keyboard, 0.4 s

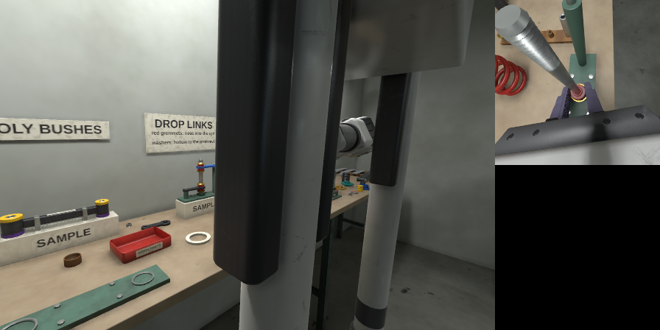R 30 330 772, 33 76 56, 86 0 -51, 27. Base. Camera 1119, 0 15 99, 100 -2 0

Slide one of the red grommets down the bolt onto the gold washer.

> f1 z15
